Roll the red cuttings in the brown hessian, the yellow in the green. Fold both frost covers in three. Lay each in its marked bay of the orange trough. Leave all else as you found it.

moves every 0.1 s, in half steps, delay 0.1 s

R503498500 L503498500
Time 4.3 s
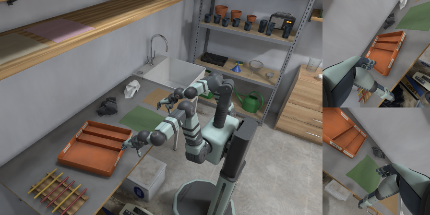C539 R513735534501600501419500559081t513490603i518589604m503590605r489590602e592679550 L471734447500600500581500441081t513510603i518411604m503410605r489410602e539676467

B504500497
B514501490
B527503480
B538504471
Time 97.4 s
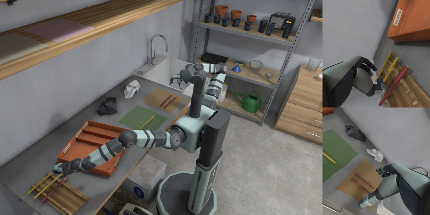C539 R536735610500600500422500563081t513490603i518589604m503590605r489590602e616696612 L367775431464592484584524451013t514479591i514443591m506463562r492466556e466715448

L482534473
L493516484
hold
hold
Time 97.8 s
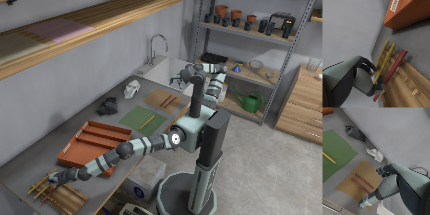C539 R535735610500600500422500563081t513490603i518589604m503590605r489590602e616696612 L363783424464592484584525452013t514479591i514443591m506463562r492466556e463729443

hold
hold
hold
L504496501
L507496504
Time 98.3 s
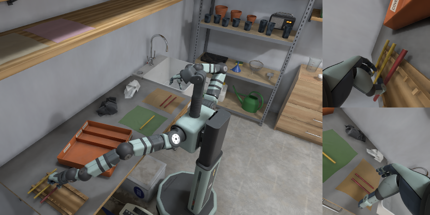C539 R536735610500600500422500563081t513490603i518589604m503590605r489590602e616696612 L363783424463592484584525451013t514479591i514443591m506463562r492466556e463729443

hold
hold
hold
L500502497
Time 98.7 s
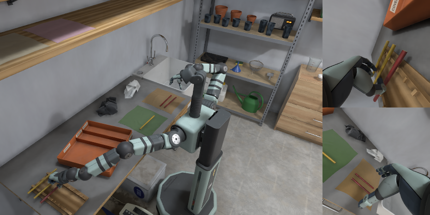C539 R536735611500600500422500563081t513490603i518589604m503590605r489590602e616696612 L363783425463592484584525451013t514479591i514443591m506463562r492466556e463728443

L499508493
L496516490500502500500
L495520489
L497524489
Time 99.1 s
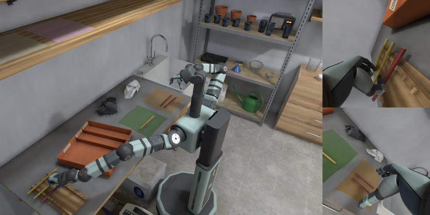C539 R536735610500600500422500563081t513490603i518589604m503590605r489590602e616696612 L362785424463592484583525451013t514479591i514443591m506463562r492466556e462733442

L499524493
L500520497
L503512500
L504506501
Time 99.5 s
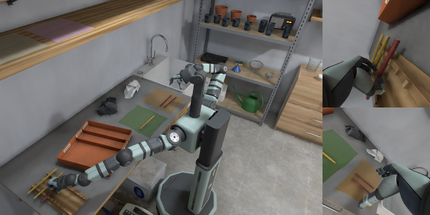C539 R536735610500600500422500563081t513490603i518589604m503590605r489590602e616696612 L361790421463592484584525451013t514479591i514443591m506463562r492466556e462741441

hold
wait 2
Lt500497500i500503500
Lt500495500i500505500
hold
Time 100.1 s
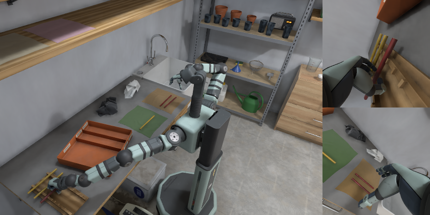C539 R536735610500600500422500563081t513490603i518589604m503590605r489590602e616696612 L361791421463592484583525451013t514479591i514443591m506463562r492466556e462742441

Li501505500
Li501505500
Lt501498500i501505500
Lt500498500i500505500
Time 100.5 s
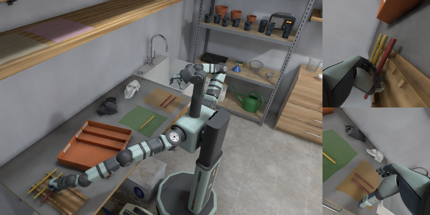C539 R536735610500600500422500563081t513490603i518589604m503590605r489590602e616696612 L361791421463592484583525451005t514474591i515449592m506463562r492466556e462742441

Lt500501500i500501500
Lt500499498i500502498m500500499r500500499
Lt501497498i501503498m500500497r500500497
Lt501495498i501504498
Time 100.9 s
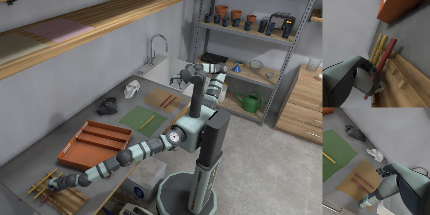C539 R536735610500600500422500563081t513490603i518589604m503590605r489590602e616696612 L361791421463592484583525451004t514474591i515451592m506463562r492466555e462742441

Lm500500497
Lm500500497r500500498
Li500504499r500500498
Lm500500497r500500498
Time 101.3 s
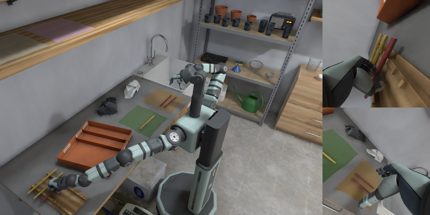C539 R536735610500600500422500563081t513490603i518589604m503590605r489590602e616696612 L361791421463592484583525451003t515473590i516452591m506463558r492466552e462742441

Lr500500498
hold
Li501504498m500499498r500499498
hold
hold
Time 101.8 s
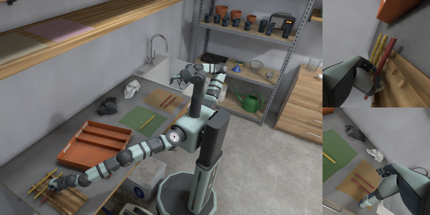C539 R536735610500600500422500563081t513490603i518589604m503590605r489590602e616696612 L361791421463592484583525451003t515473590i515452592m506463555r492466550e462742441

L503490500
L503486500
L504484501
L504484501
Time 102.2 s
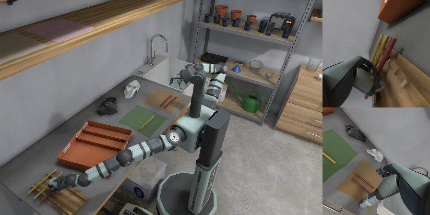C539 R536735610500600500422500563081t513490603i518589604m503590605r489590602e616696612 L361790421463592484584525451003t515473590i516452592m506462554r492465549e462741441

L504482501
L503484500
L503484500
L504484499
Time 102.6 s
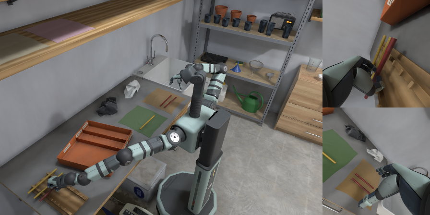C539 R536735610500600500422500563081t513490603i518589604m503590605r489590602e616696612 L361787421463592484583525451003t515473590i516452592m506462554r492465549e462739441

L504482501
L503484503
hold
hold
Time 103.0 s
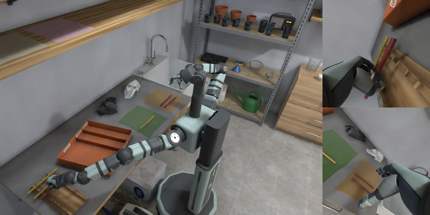C539 R536735610500600500422500563081t513490603i518589604m503590605r489590602e616696612 L361785421463592484583525451003t515473590i516452592m506462554r492465549e462738441

hold
L503482503
L504466507
L505454514
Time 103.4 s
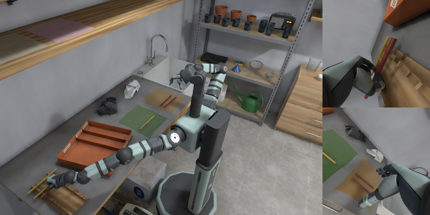C539 R535735610500600500422500563081t513490603i518589604m503590605r489590602e616696612 L361782422463592484583525451003t515473590i516452592m506462554r492465549e462735442

L507446524
L515446536
L525450548499498499500e516402534
L536460560499494499500
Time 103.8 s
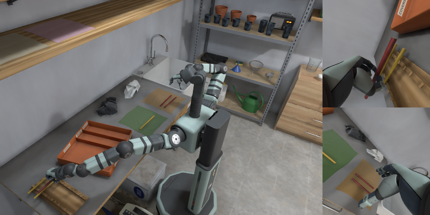C539 R536735610500600500422500563081t513490603i518589604m503590605r489590602e616696612 L362773427463592484583525450003t515473590i516452592m506462554r492465549e463725445

L547468571499494499500
L553476574499492499500
L554484576499492499500
L554488579500492497500
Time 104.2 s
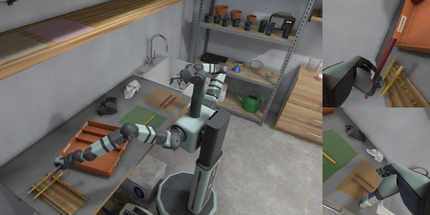C539 R536735611500600500422500563081t513490603i518589604m503590605r489590602e616696612 L370766442464592482585524454003t515473590i516452592m506462554r492465549e469703457

L553490580500492497500
L553492580500492497500
L550494580500492497500
L547494583499492499500
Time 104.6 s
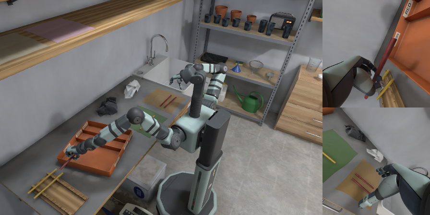C539 R536735611500600500422500563081t513490603i518589604m503590605r489590602e616696612 L381764459467592480588523459003t515473590i516452592m506462554r492465549e476690472

L544498583499492499500
L537500584499492496500
L531500587499492496500
L526500589500492497500
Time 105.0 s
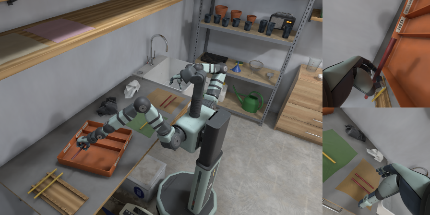C539 R536735611500600500422500563081t513490603i518589604m503590605r489590602e616696612 L391763480470592476591521465003t515473590i516452592m506462554r492465549e485684491

L523500589500492497500
L520500589499492499500t500497499i501504497r500499499
L517500589499492499500
L517500589500492497500
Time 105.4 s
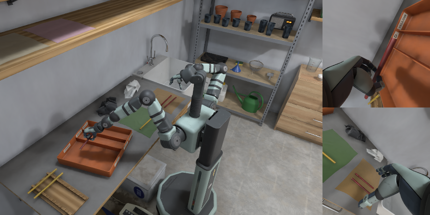C539 R536735611500600500422500563081t513490603i518589604m503590605r489590602e616696612 L395764500473593474594519471003t515473590i516453591m506462554r492465548e491685506

L520500589500492497500
L527500588499492499500
L533500585499492499500i500503499e528512546
L541500580500494500500t500498500i500502500m500500501r500501501e522502523
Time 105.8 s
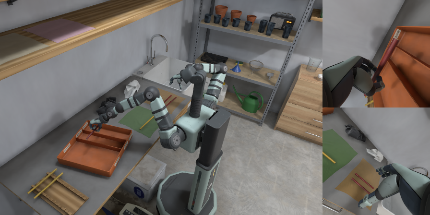C539 R536735611500600500422500563081t513490603i518589604m503590605r489590602e616696612 L399764517476593472595518476003t514473590i516453590m506462554r492464548e496688516

L550502571500494500500m500501502r500501502e518494505
L561506563500494500500e516492499
L568508556500496500500t500497499r500500502e514492495
L576512546500496500500e510492493
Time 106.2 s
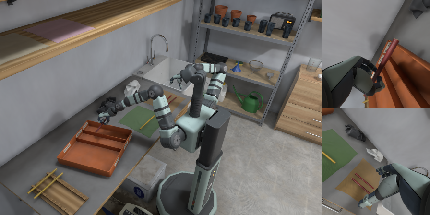C539 R536735611500600500422500563081t513490603i518589604m503590605r489590602e616696612 L410764534477593471597518481003t514474591i516453591m506463556r492465549e501687518

L580516539e506494492
L584520532500498500500e509496497
L586520525499498501500e506498500
L583518520e500500500
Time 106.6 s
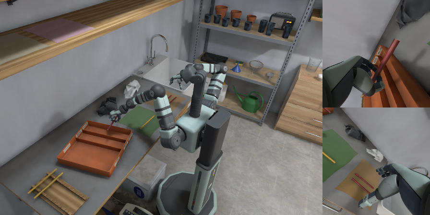C539 R536735611500600500422500563081t513490603i518589604m503590605r489590602e616696612 L427768543478593471597518483003t514474591i516453591m506463556r492465551e503685517

L578518514499498499500e496502501
L565516509e496504504
L548510506e503502506
L525506500
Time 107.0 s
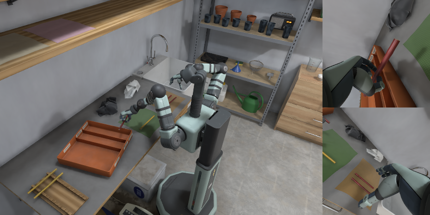C539 R536735611500600500422500563081t513490603i518589604m503590605r489590602e616696612 L444772547478593470597518485003t514474591i516453591m506463556r492465551e503685517

L509502497
hold
hold
hold
hold
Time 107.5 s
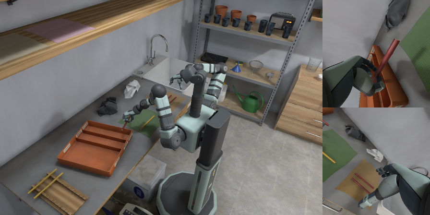C539 R536735611500600500422500563081t513490603i518589604m503590605r489590602e616696612 L447773548479593470597517485003t514474591i516453591m506463556r492465551e504685517

L499500496
hold
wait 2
B500498499
B499492494
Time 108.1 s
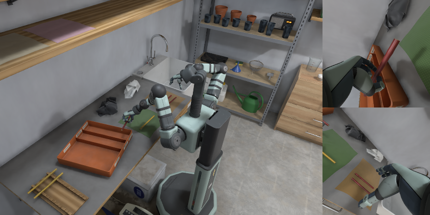C539 R536735611500600500422500563081t513490603i518589604m503590605r489590602e616696612 L447773548479593470597517485003t514474591i516453591m506463556r492465551e504685517

B498482487
B497471479
L508496503 B497462472
B496455467
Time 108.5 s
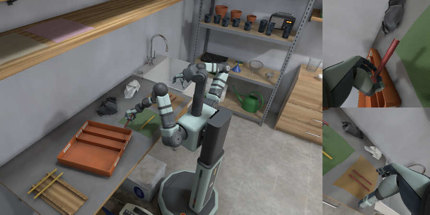C539 R544735616500600501425500566081t513490603i518589604m503590605r489590602e625696615 L453773556478593471597517481003t514474591i516453591m506463556r492465551e509685524

B494449462
B493444459
L503496497501498501500 B493441457
B493439455
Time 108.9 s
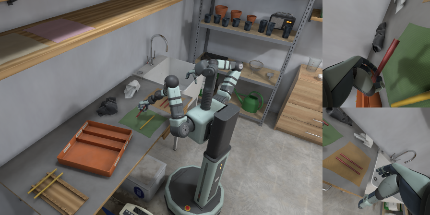C539 R572735634500600500432500574081t513490603i518589604m503590605r489590602e652696623 L475773585475593473594517471003t514474591i516453591m506463556r492465551e527685546

B493440455
B493442457
B494446460
B495451464
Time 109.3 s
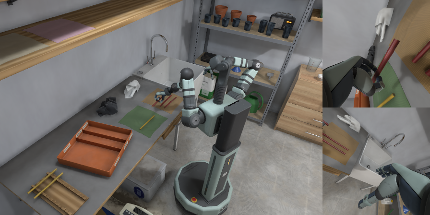C539 R613735653500600500444500583081t513490603i518589604m503590605r489590602e693696630 L509773618470593478589518458003t514474591i516453591m506463556r492465551e558685575

B495458469
B496467476
Lt501497498i500502499m500500501 B498476482
B499486489
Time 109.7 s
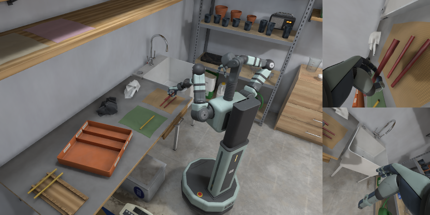C539 R638735661499600500451500587081t513490603i518589604m503590605r489590602e713696631 L532772635468593480585518450003t514474591i516453591m506463556r492465551e573685586

L494502497
hold
hold
hold
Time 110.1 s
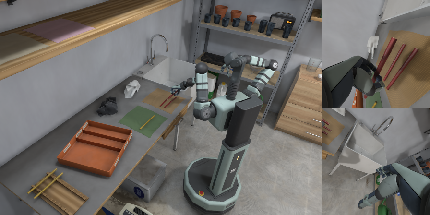C539 R640735661500600500453500588081t513490603i518589604m503590605r489590602e714696631 L534773637469593481584518449002t515473590i516453591m506463557r492465551e574685587

hold
hold
hold
hold
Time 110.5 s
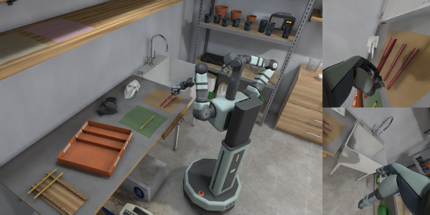C539 R641735661500600500453500588081t513490603i518589604m503590605r489590602e715696631 L534773637468593481584518449002t515473590i516453591m506463557r492465551e575685587

L499510496
L499520496
L499532496
L499540496
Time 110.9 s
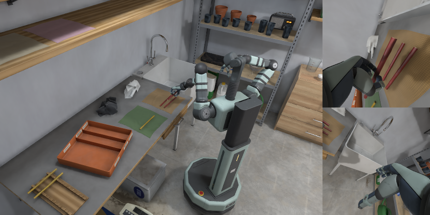C539 R640735661500600500453500588081t513490603i518589604m503590605r489590602e715696631 L534775637469593481584518449002t515473590i516453591m506463557r492465551e575686589

L500546494
L499546493
L499546493
L499544493e484530529
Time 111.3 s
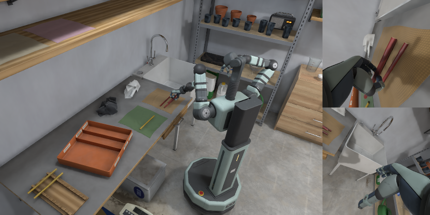C539 R640735661500600500453500588081t513490603i518589604m503590605r489590602e715696631 L534784637468593481584518449002t515473590i516453591m506463557r492465551e574691595

L499536496e476528524
L500524497e479522518
L500512497
hold
